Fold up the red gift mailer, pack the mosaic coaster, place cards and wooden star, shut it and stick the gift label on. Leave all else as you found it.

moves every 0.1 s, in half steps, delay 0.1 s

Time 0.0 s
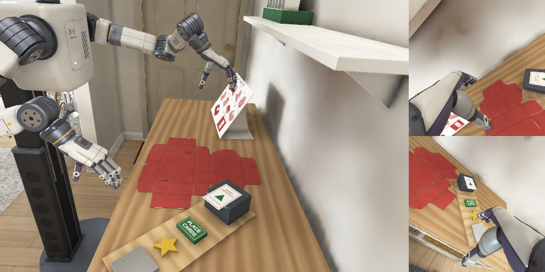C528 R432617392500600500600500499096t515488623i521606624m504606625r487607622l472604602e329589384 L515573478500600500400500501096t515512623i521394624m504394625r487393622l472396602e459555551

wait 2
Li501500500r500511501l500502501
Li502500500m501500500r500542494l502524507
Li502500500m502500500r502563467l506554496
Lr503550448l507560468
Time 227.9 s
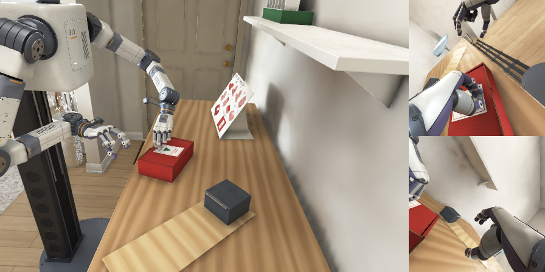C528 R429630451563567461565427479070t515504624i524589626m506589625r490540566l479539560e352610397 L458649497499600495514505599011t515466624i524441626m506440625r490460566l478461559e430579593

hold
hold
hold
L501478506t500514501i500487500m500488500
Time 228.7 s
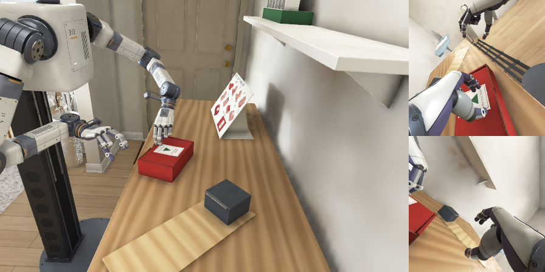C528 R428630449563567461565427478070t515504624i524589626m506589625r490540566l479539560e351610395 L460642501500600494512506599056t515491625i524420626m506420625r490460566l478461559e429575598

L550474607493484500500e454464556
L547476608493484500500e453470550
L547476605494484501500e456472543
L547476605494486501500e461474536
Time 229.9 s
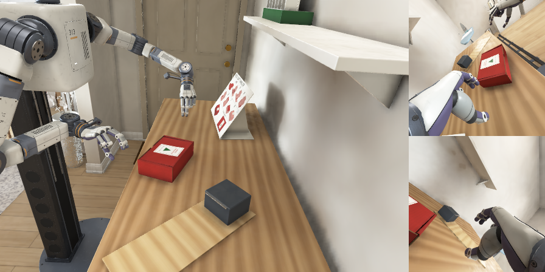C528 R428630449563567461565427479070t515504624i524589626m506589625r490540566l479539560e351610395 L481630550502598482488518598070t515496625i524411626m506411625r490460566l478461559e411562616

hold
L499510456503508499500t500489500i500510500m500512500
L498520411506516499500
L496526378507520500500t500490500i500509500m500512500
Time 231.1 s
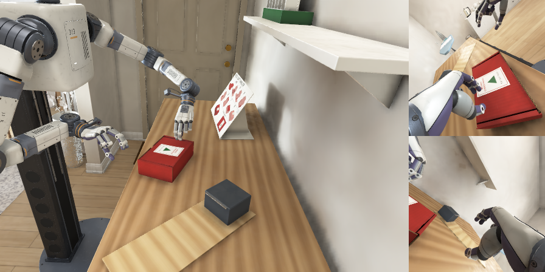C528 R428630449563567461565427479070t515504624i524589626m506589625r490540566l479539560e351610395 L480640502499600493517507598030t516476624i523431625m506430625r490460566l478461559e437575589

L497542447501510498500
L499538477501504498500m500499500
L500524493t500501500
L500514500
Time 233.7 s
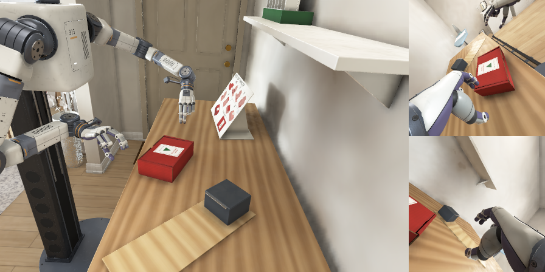C528 R428630449563567461565427479070t515504624i524589626m506589625r490540566l479539560e352610395 L481632539501599485494515599070t515496624i524411625m506411625r490460567l478461559e418566611

L504486566496488499500e467482523
L500496529
hold
hold
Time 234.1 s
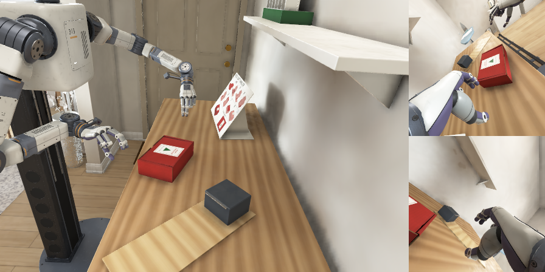C528 R428630449563567461565427479070t515504624i524589626m506589625r490540566l479539560e352609395 L481630550503598483488518598070t515496624i524411625m506411625r490460567l478461559e411562616

hold
hold
hold
L497500501
hold
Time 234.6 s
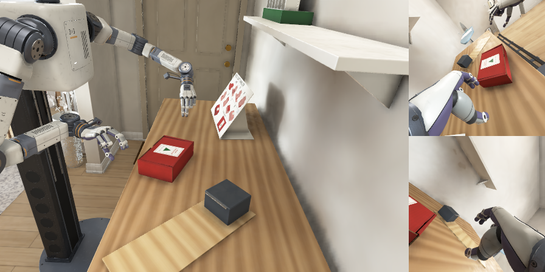C528 R428630449563567461565427479070t515504624i524589626m506589625r490540566l479539560e352609395 L481630550503599483488517598070t515496624i524411625m506411625r490460567l478461559e411562616

hold
hold
hold
hold
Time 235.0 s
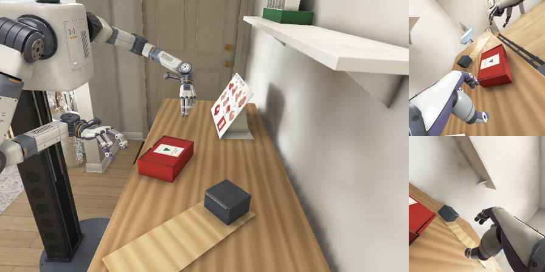C528 R428630449563567461565427479070t515504624i524589626m506589625r490540566l479539560e352609395 L481630550503599483488517598070t515496624i524411625m506411625r490460567l478461559e411562616

hold
hold
hold
hold
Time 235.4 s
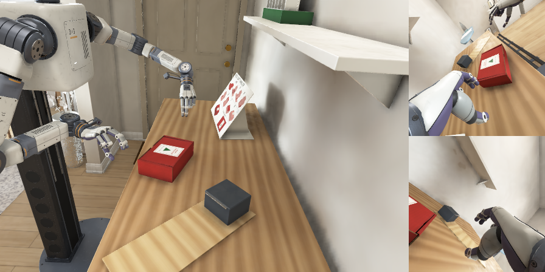C528 R428630449563567461565427479070t515504624i524589626m506589625r490540566l479539560e352609395 L481630550503599483488517598070t515496624i524411625m506411625r490460567l478461559e411562616

done
